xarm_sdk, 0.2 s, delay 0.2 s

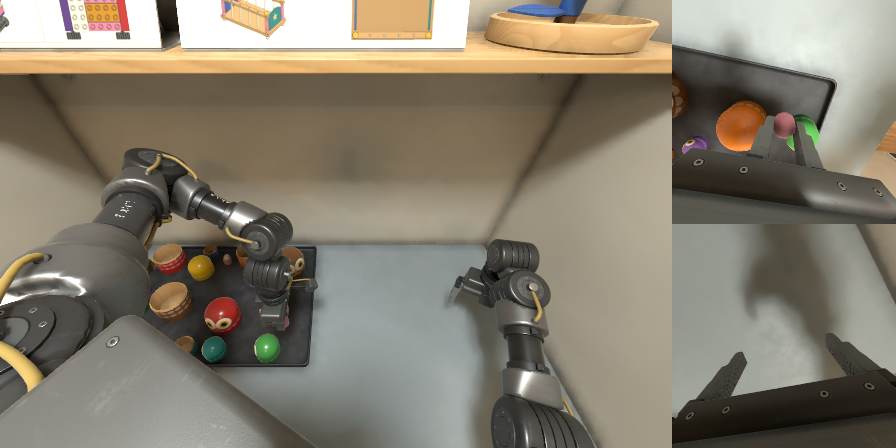R 612 -117 102, 0 0 -100, 0 -100 0, 110. L 341 317 96, 0 0 -100, -89 -45 0, 27. Base. Head 29 43. Camera 123 40 737, 64 35 -68, 48 -88 0
right.set_servo_cartesian([612.2, -116.8, 102.1, -180.0, 0.0, 0.0])
right.set_gripper_position(850)
left.set_servo_cartesian([341.5, 316.9, 96.2, 179.8, -0.1, -63.2])
left.set_gripper_position(211)
base.move(0.0, 0.0, 0.0)
head.move(28.6, 43.0)

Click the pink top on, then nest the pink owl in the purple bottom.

right.set_servo_cartesian([612.2, -116.5, 102.1, -180.0, 0.0, 0.0])
left.set_servo_cartesian([373.4, 412.7, 122.5, 179.9, 0.0, -63.2])
left.set_gripper_position(0)
